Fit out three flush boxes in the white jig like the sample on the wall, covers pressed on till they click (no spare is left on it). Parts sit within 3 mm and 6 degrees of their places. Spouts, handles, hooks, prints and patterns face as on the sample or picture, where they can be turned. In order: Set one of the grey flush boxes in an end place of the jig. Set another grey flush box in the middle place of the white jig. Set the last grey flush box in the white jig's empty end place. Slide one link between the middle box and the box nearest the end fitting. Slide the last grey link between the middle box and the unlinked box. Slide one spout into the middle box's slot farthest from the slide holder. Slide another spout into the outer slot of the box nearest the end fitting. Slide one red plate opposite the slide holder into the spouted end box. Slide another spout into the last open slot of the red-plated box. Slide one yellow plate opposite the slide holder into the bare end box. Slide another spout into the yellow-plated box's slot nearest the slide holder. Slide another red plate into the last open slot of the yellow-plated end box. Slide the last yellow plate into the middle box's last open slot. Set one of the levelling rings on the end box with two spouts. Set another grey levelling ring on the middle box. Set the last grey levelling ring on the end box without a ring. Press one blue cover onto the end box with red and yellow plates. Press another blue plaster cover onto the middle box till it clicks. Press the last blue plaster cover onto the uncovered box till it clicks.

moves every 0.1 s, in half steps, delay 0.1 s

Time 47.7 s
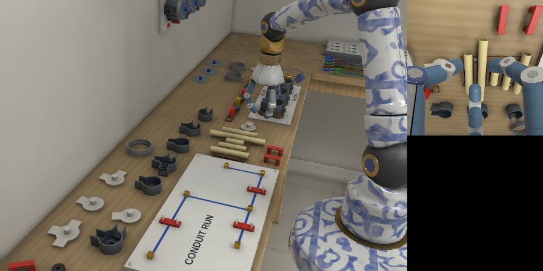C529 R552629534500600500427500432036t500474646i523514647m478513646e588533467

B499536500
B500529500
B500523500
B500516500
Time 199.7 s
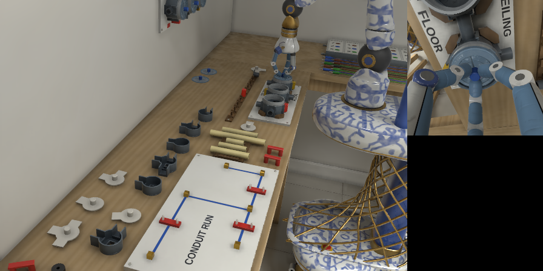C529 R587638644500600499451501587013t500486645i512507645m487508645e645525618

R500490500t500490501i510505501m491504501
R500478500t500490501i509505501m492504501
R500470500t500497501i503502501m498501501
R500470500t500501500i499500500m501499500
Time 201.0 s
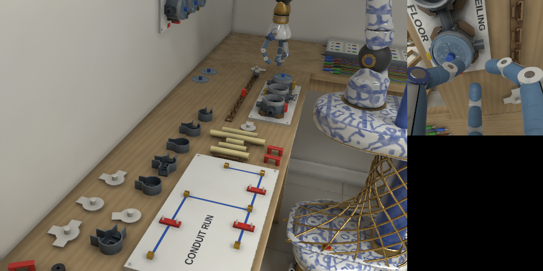C529 R573627652500600499444501583031t500477647i520511646m479512646e639526624

R396500568503482503500e428536573
R395502570503482505500
R392502569503482505500
R392502569503482505500
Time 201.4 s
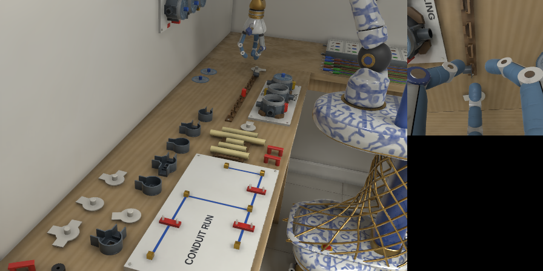C529 R548627668498600500433499574031t500477647i520512646m479512646e623536638

R394500568503482505500
R394500568503482505500
R394504568503482503500
R401518563503484503500
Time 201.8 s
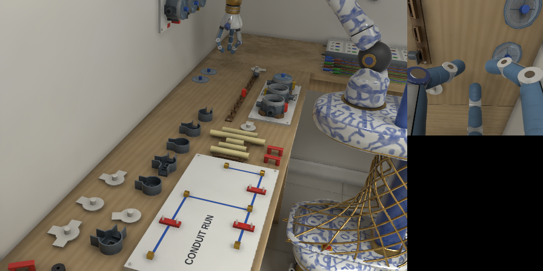C529 R529627681496600500425497566031t500477647i520512646m479512646e605553649

R415532551505486503500
R444558533
R472576514503496503500
R491574504
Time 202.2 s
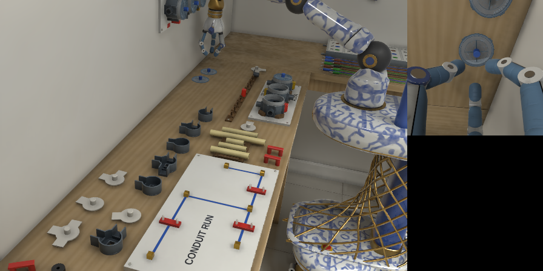C529 R516640688495600501421495561031t500477647i520512646m479512646e593572652

R497562503
R496536501
hold
hold
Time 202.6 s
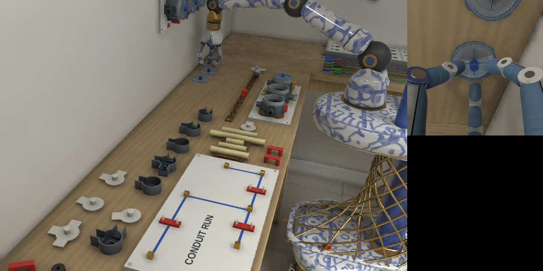C529 R516647688494600502421494561031t500477647i520512646m479512646e593574653

hold
hold
R502522502t500503500i498499500m502499500
R503540503500502500500t500505500i496498500m504498500
R503534503
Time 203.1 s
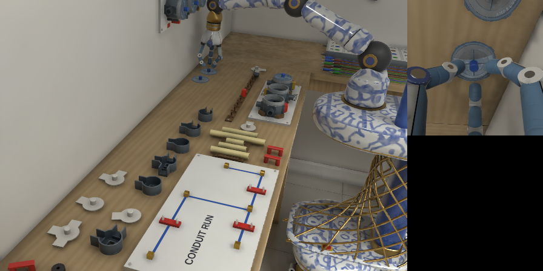C529 R516651688494600502421494561027t500479647i519511646m481511646e593575654

Rt500505500i496498500m504498500
Rt500505500i496498500m504497500
Rt500505500i496498500m504497500
Rt500505500i496498500m504497500
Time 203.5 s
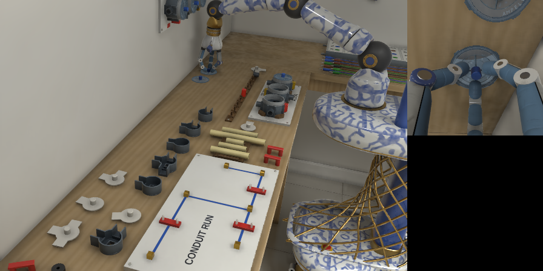C529 R516653689494600502421494561018t500484647i515509647m485509647e593575654

Rt500505500i496498500m504498500
Rt500505500i496497500m504498500
Rt500501499i499499499m501500499
Rt500504497i493496496m507496496
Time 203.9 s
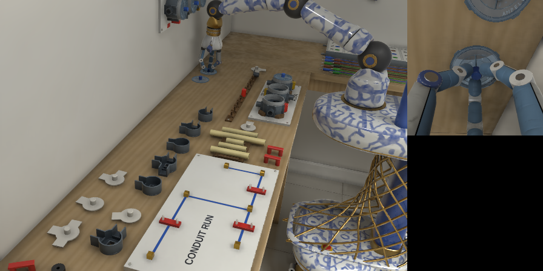C529 R516652689494600502421494561011t500489647i513507647m487507647e593575654

Rt500509495i487493492m513492492
R500494500t500512493i483491490m517490490
R500466500
R500436500t500511494i485492491m516492491
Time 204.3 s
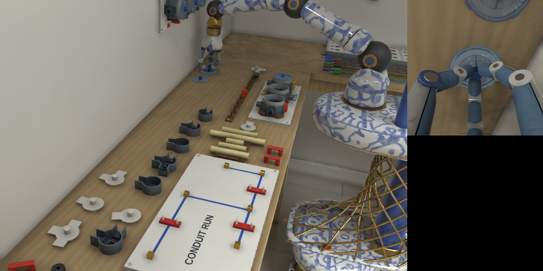C529 R516652689494600502421494561008t500490646i511506646m488506646e593574654

R500416500
R505414495500492498500
R526426470500464498500
R550450440501430496500e561404489
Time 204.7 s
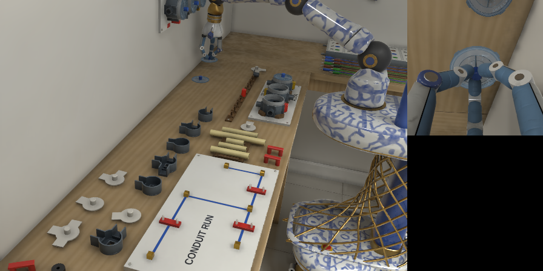C529 R518633686494600501415495553008t500490645i511506646m489506646e596567652

R570472419503406495500e577396485
R578490409501392494500e580408482
R581500404499388494500e575424479
R583500402499386494500e573434478
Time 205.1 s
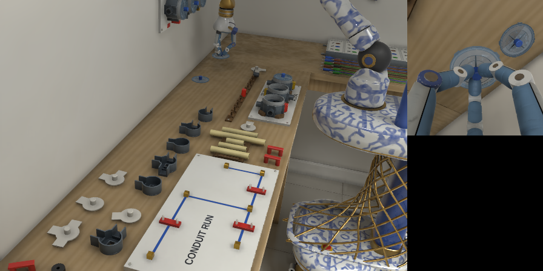C529 R532630671496600501400496492008t500490645i511506646m489506646e612547648

R583500402499384494500e569444477
R583500402497384495500e567452477
R581500404495386495500
R583500404495386495500
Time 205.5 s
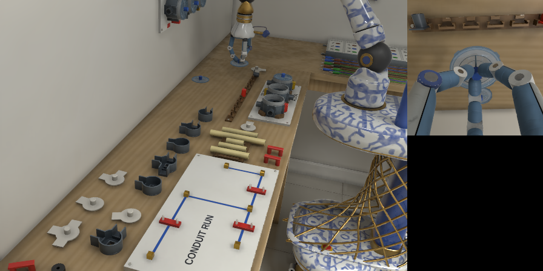C529 R552630648500600499447499415008t500490645i511506646m489506646e627536642

R581500404495386497500
R581500402493386497500
R581504404493388497500
R576510409491392498500e545478461
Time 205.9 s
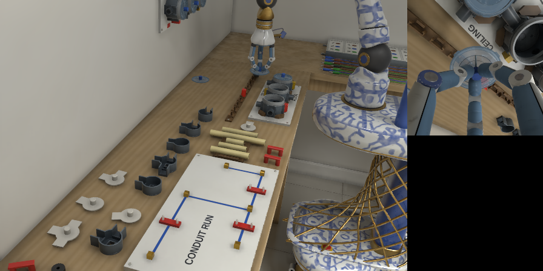C529 R567630631502600498516497401008t500490645i511506646m489506646e639528633

R558522430493418497500e525490484
R539530453493444497500e507500503
R519524475496470499500
hold
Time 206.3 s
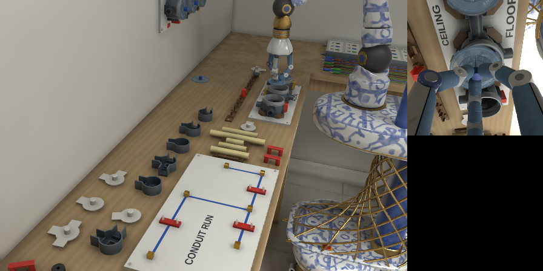C529 R578635618505600496564494423008t500490645i511506646m489506646e642527630

hold
hold
hold
R500508500500500498500t500510495i484492490m516492490
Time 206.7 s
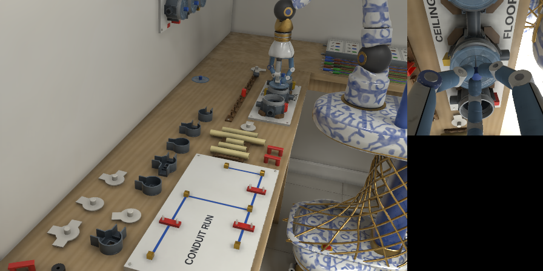C529 R579635618505600496565494424008t500490645i511506646m489506646e642527631

R500518502
R498522502500500498500
R500522500
R500528498
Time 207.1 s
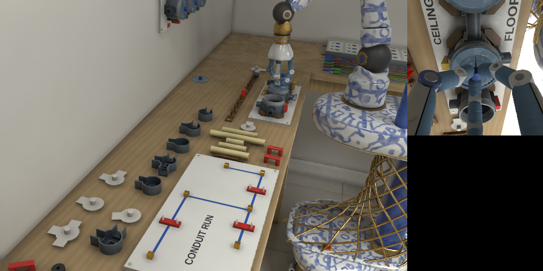C529 R579638618506600496565493424008t500491645i511507646m489507646e639529634

R502534498
R502532498
Rt500509496i485490492m515490492
hold
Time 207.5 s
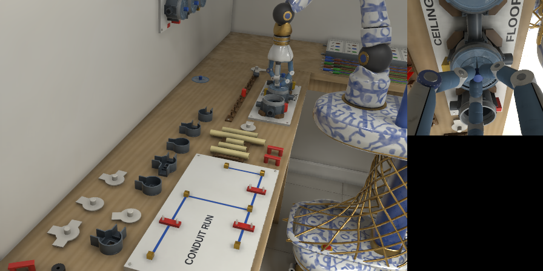C529 R578639618505600496565494424008t500492644i512508645m489508644e639529634

hold
R502518500t500507497i488492494m511492494
R502506500t500502499i496497498m504497498
R502504498t500499500i501500500m500501500
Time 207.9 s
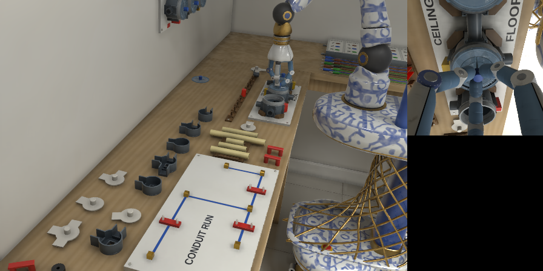C529 R578639618506600496565493424009t500491644i512508645m488508645e640529633

Rt500499500i501501500m499501500
Rt500498500i501501500m499501500
Rt500497500i502502500m498502500
Rt500492501i505503501m495503501
R500502500t500488503i507504502m492504502
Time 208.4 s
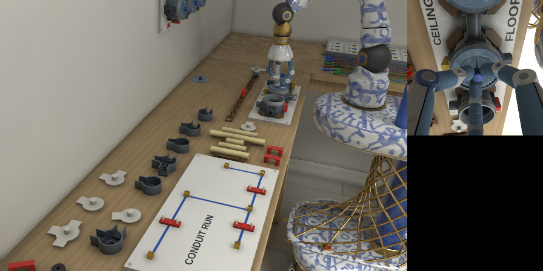C529 R579639618506600496565493424011t500490643i514508645m487508644e639529634

R500490500t500486504i508505502m491505503
R500478500t500486504i508504502m490504503
R500470500t500492502i502501501m497501501
R500470500t500500501i499499500m501499500
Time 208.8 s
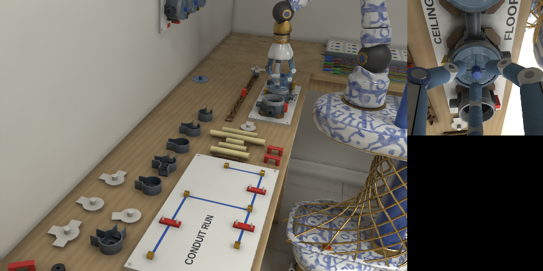C529 R579635618506600496565493424035t500474647i522513647m478513647e642527631

R500480500t500504500i497498500m503498500
hold
hold
hold
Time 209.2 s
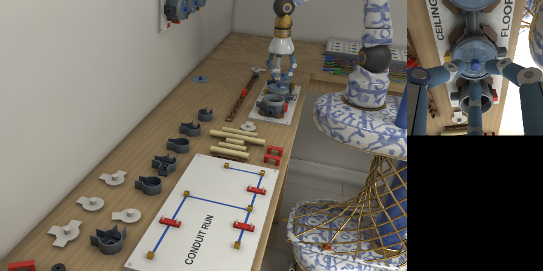C529 R579632618506600496565493424029t500478647i519511647m480511647e643527629

R502512500501500504500
R504522499503500505500
R504526499506500507500
R502524500506500507500
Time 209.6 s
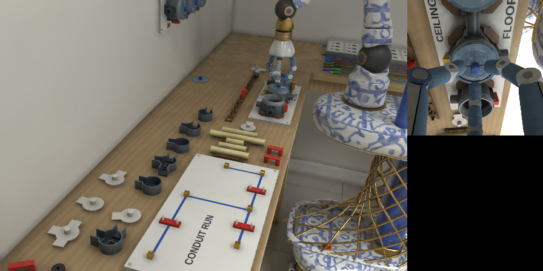C529 R579637618502600498565497424028t500478647i519511647m481511647e643527628

R502516500
R500506500
hold
hold
Rt500505500i496497500m505497500
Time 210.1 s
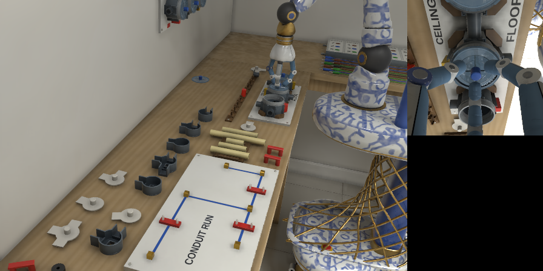C529 R579638618501600499565499424028t500478647i519511647m481511647e643527628

hold
Rt500506500i495497500m505497500
Rt500506500i495497500m505497500
Rt500505500i495498500m505497500
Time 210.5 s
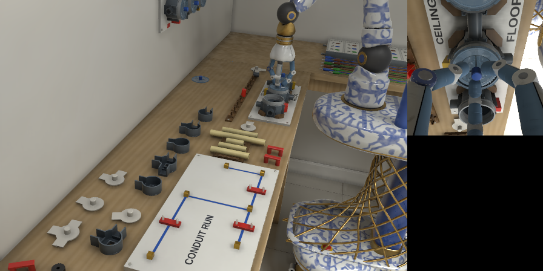C529 R579638618501600499565499424016t500484647i514508647m486508647e643527628

Rt500506500i495497500m505497500
Rt500506500i499500500m501500500
Rt500501500i497499499m503499499
Rt500505497i491495495m509495495
Rt500509494i485491491m515491491
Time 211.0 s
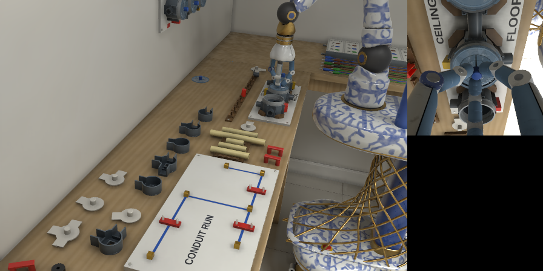C529 R579638618501600499565499424011t500489648i513507648m488507648e643527628

Rt500513492i481490488m519489488
Ri482491489m518490489
R500504500
R500512500m517491490
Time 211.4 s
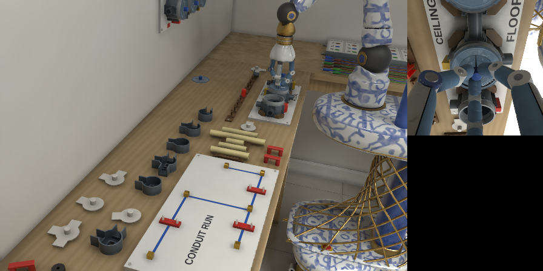C529 R579638618501600499565499424008t500490646i512506646m489506646e643527628

R500522500
R500532500
R500538502500500500500
hold
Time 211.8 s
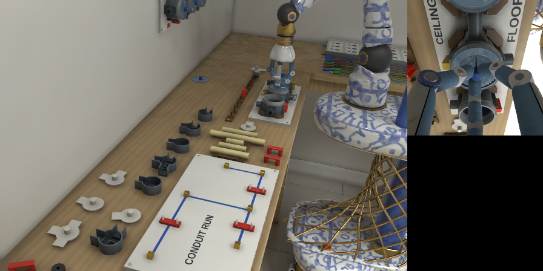C529 R579639618500600499565499424007t500490645i512506645m489506645e642527630

R502536500
R496502501500500500500
hold
hold
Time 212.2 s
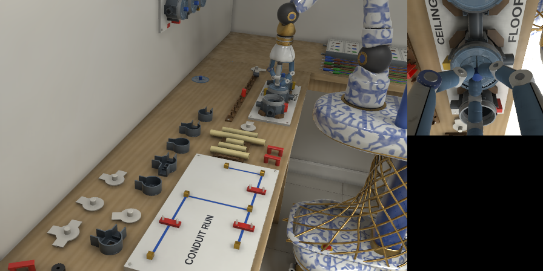C529 R578638618500600500565500424007t500490645i512506646m489506646e643527628

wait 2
R498504500
R498502500
R500500500
R500498500
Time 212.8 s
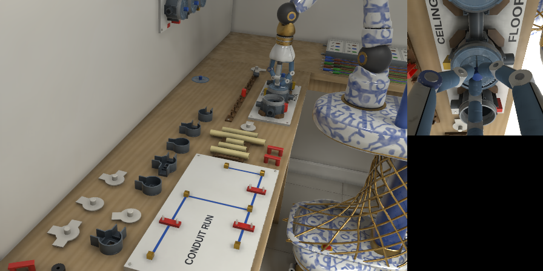C529 R578638618500600499565499424008t500490645i512506646m489506646e643527628

Rt500507497i489494495m510494495
R500498500t500501499i498499499m502499499
Rt500499500i501501500m500501500
R500498500t500499499i501501499m499501499
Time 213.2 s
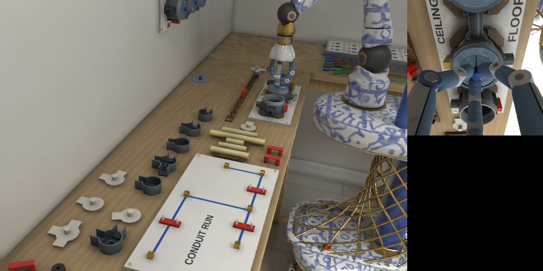C529 R578638618500600499566499424011t500488646i513507647m488507647e643526628

Rt500499499i502501499m499501499
Rt500498499i502501499m498501499
Rt500492500i506504500m494504500
Rt500492501
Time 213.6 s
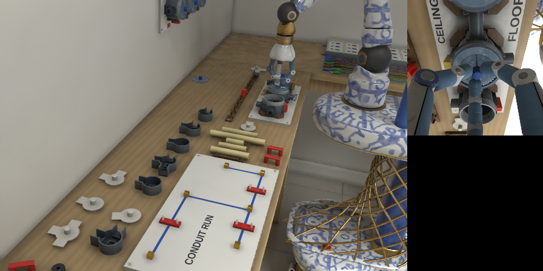C529 R578638618500600499566500424020t500484645i517509646m484509646e643526627

R500496500t500493502i503503501
R500486500t500496501
R500478500
R502474500
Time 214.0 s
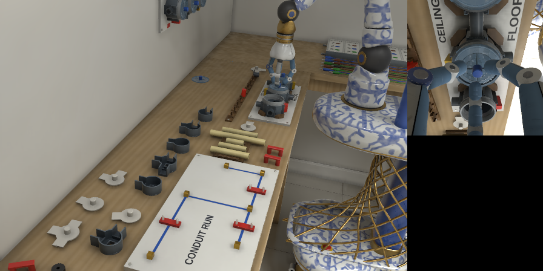C529 R578635618500600499565500424028t500478647i519511647m481511646e645526625

R502478500
R500486500
hold
hold
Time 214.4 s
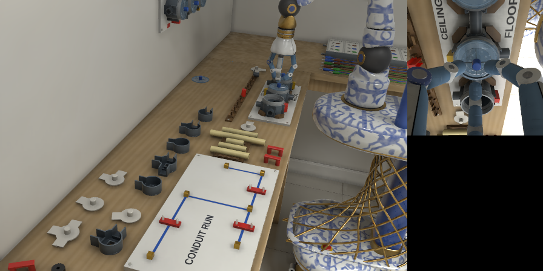C529 R579632618500600499566500424028t500478647i519511647m481511646e647525621

hold
R481484514500504500500t500499500i501501500m498501500
R457470530500510502500
R431474548501514506500
R413488560504518507500t500499500i501500500
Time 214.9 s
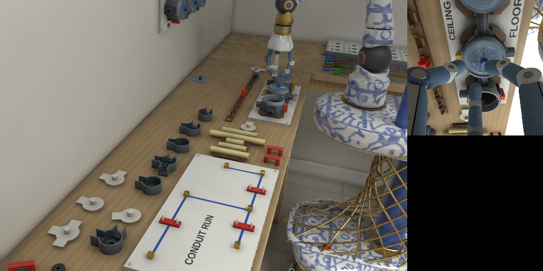C529 R570627623498600500561501421030t500477647i520512647m480512646e643527629

R402498569504522507500
R397500572502522508500
R397500572502522510500
R399500571503522512500
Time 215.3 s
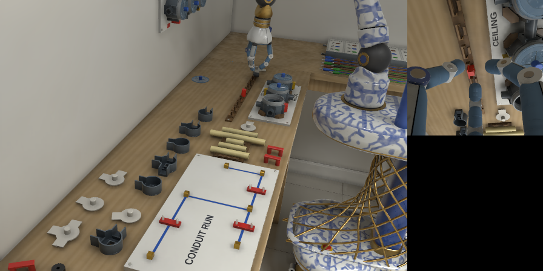C529 R552627636495600501550503413031t500476647i520512647m479512646e629535643

R399500571503522512500
R399500571502522510500
R397500572502522510500
R399504569503522512500
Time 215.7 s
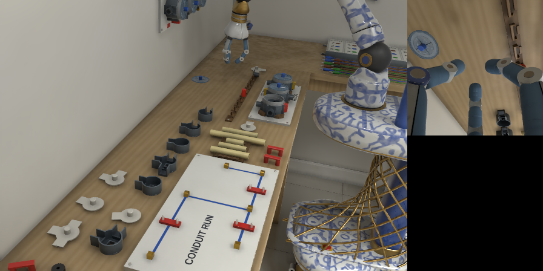C529 R528627652488599503533507406031t500476647i520512647m479512646e614547650

R406514564503520512500
R418530555502516510500
R442552535501510506500
R467570518
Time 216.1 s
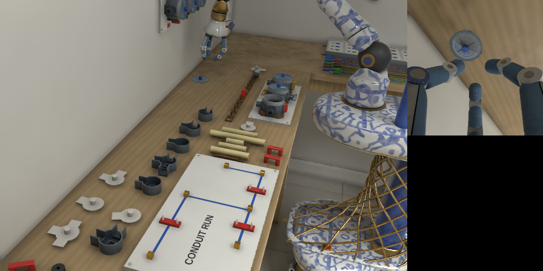C529 R512632663484599505522508403031t500476647i520512647m479512646e601561652

R483570506
R488558503
R492534502
hold
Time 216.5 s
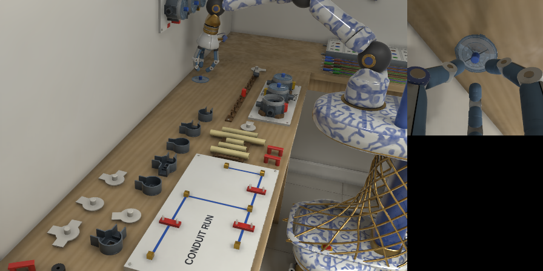C529 R508645664484599505521509403031t500476647i520512647m479512646e597566653

R500500500
hold
R500504502
R499522504500502502500
